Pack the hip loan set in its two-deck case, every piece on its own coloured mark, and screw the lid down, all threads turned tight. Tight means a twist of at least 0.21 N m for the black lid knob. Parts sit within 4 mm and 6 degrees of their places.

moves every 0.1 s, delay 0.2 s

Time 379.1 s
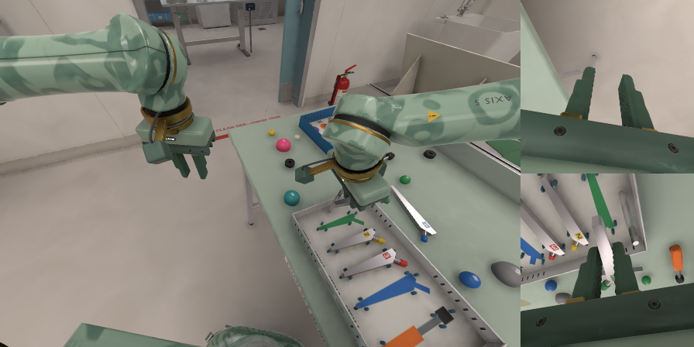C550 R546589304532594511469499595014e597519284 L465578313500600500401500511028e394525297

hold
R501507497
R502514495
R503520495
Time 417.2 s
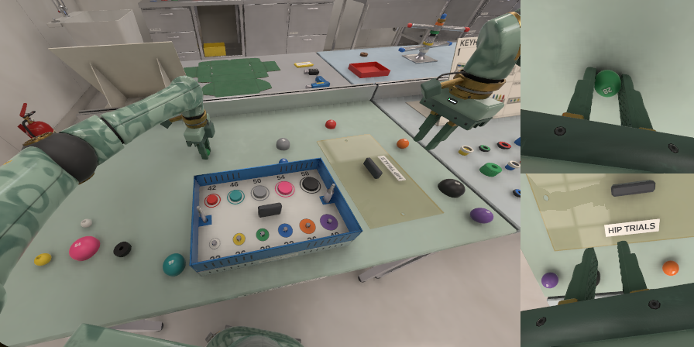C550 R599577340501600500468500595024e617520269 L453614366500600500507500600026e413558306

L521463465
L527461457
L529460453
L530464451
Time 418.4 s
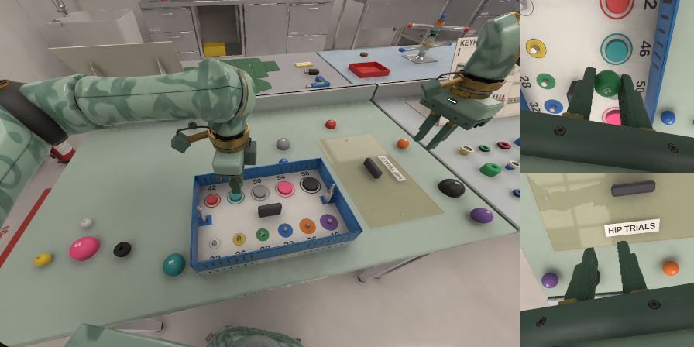C550 R599577340501600500468500595024e617521269 L492589306500600501506499600026e418538310

L524517462
L514519477
L506512490
hold
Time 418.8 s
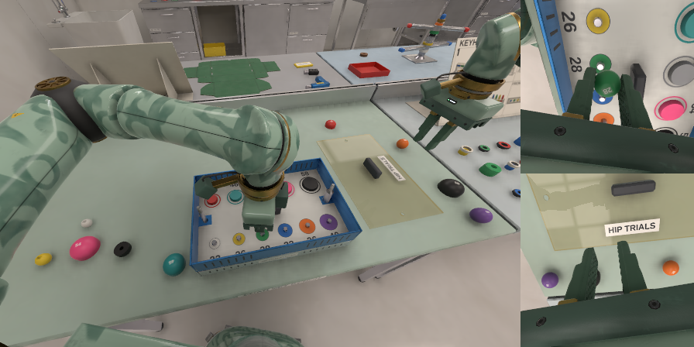C550 R599577340501600500468500595024e617521269 L501596292500600500506500600026e432541313

hold
hold
L499506500
L499512501
L499513501
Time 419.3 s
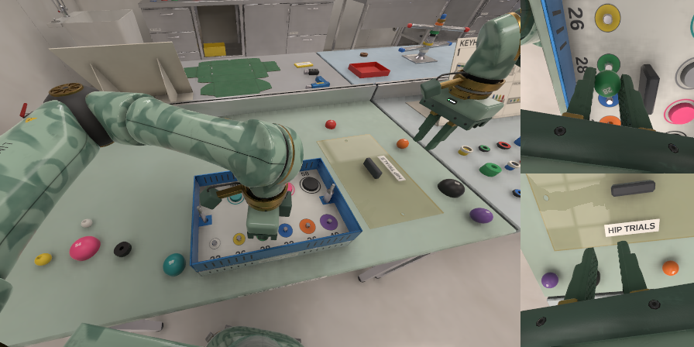C550 R599577340501600500468500595024e617521269 L501597292500600500506500600026e432543313

L499512500
L500511499
L500509499
L500506499
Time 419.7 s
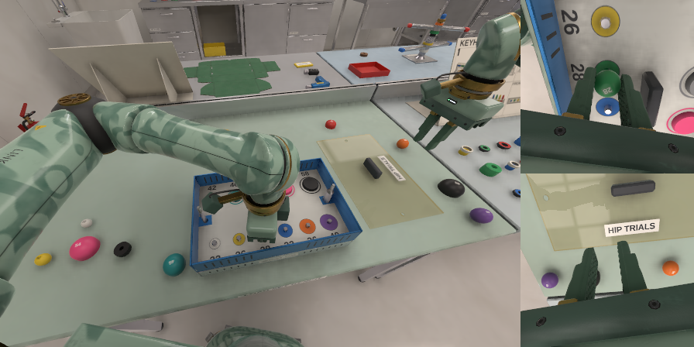C550 R599577340501600500468500595024e617521269 L501603292500600500506500600026e432547313

L500504500
hold
hold
R512500497500501500540 L500500499500500500510
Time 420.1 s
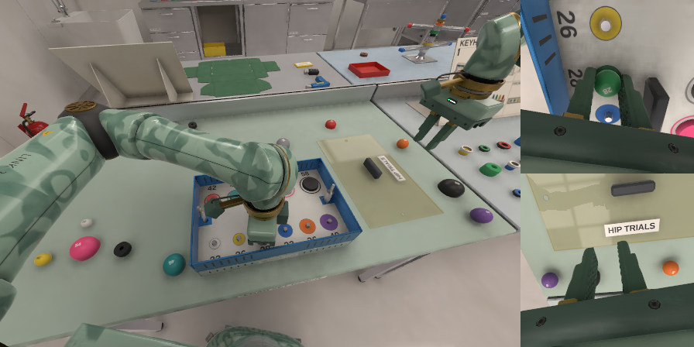C550 R599577340501600500468500595024e617521269 L501605292500600500506500600026e432549313

R526502495500502500540 L499497499
R538511492500503500533 L498484500
R545521491500504500500 L494469501e496477501
R547527491500504500500 L480462506e480472498
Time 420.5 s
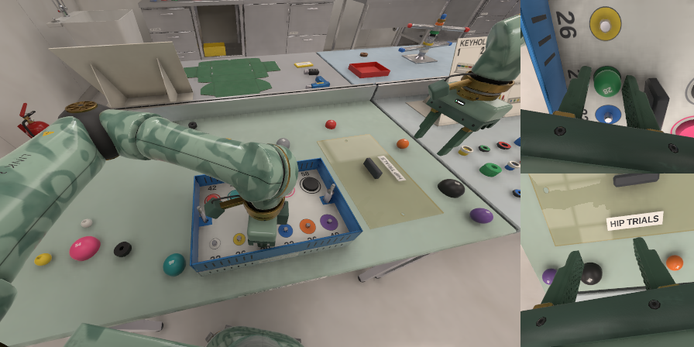C550 R609579338500600500471500596074e620522266 L501602292500600500506500600036e431546313

R546530491500504500500 L464463511e462473493
R545531491500503499500 L452470514e448480487
R542531492500503499500 L447478516e443490481
R533529493500503499500 L444483518
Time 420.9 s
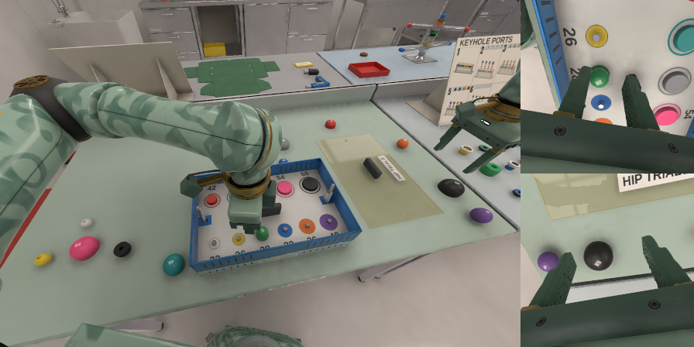C550 R629592335500600500476500597074e623529263 L487587296500600500506500600036e416536310

R522523495 L443487519
R510512498 L442489518
L441491517
R499500500 L441491517
